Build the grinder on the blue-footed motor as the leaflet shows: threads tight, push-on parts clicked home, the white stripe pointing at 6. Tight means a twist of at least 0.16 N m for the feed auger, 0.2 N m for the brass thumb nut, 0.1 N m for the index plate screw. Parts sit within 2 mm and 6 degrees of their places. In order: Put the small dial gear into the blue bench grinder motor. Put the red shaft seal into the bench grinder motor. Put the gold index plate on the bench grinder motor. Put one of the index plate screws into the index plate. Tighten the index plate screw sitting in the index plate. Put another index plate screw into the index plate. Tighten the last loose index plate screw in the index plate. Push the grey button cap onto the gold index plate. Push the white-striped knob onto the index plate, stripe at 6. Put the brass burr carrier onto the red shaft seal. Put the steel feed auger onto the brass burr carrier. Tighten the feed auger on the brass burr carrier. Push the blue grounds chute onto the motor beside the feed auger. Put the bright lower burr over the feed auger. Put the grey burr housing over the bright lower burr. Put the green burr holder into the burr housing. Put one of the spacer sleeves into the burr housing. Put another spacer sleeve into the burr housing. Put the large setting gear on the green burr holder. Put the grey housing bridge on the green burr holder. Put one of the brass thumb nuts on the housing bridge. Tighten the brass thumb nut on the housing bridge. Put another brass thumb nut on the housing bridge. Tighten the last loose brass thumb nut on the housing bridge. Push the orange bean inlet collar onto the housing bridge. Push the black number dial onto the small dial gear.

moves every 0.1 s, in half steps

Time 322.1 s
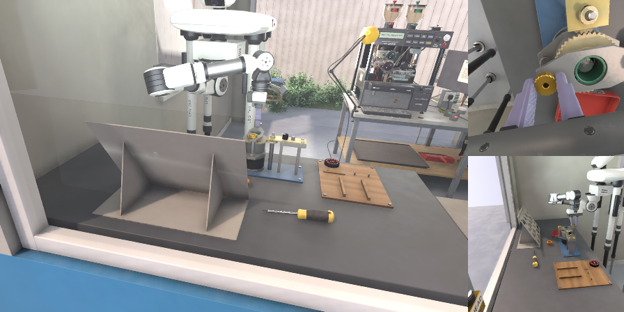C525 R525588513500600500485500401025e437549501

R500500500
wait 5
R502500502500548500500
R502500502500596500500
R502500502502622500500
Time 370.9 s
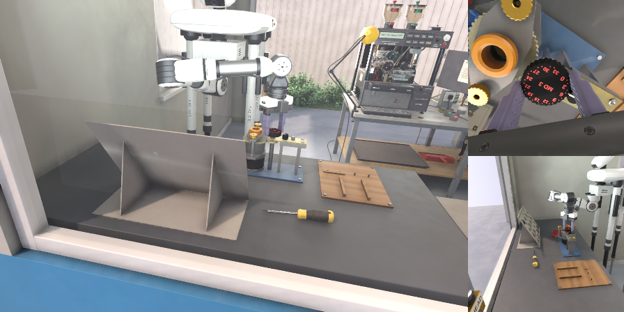C525 R538589495500600500585500553055e447541498

R500510500
R500510500
R500514500
R500518500
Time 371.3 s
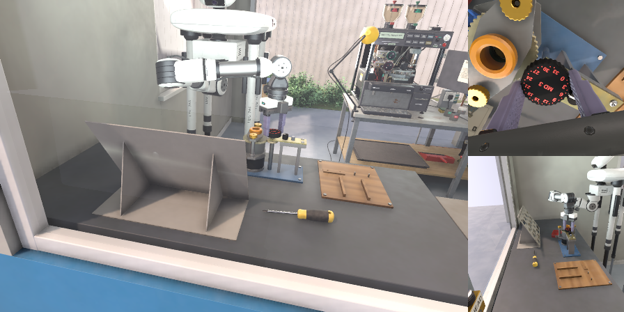C525 R538590495500600500585500553055e447541498

R500520500
R500522500
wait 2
R500512500
R500504500
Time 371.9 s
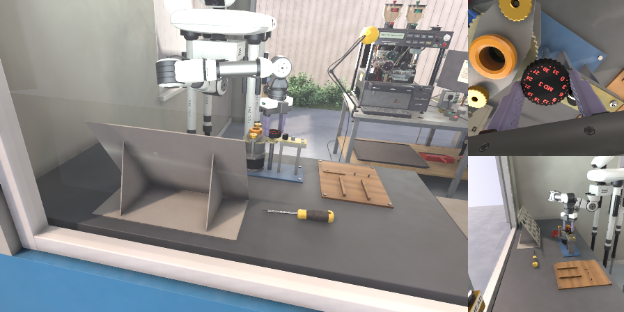C525 R538590495500600500585500553055e447541498

R500500500
R500496500
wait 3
R500498500
R500500500500500500510
R500500500500500500508
hold
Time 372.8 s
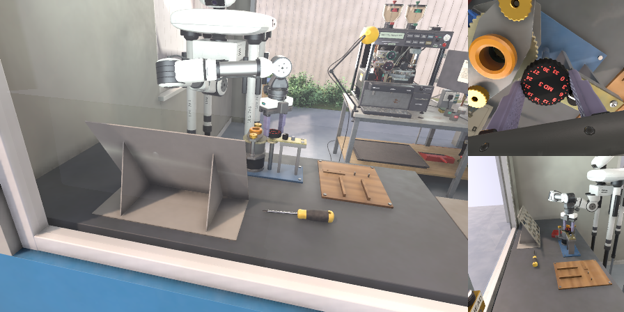C525 R538590495500600500585500553055e447541498

hold
hold
hold
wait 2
R500480500
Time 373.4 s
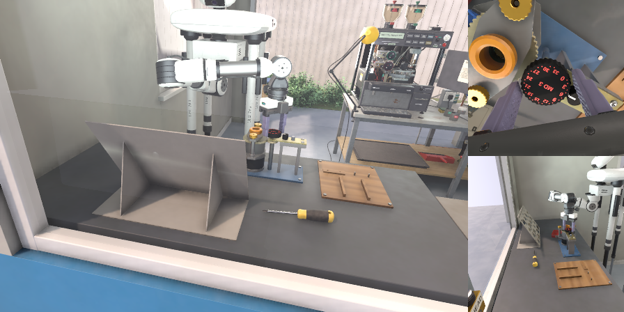C525 R538590495500600500585500553063e447541498

R498456502
R496424509
R487406519
R474404535e486460521
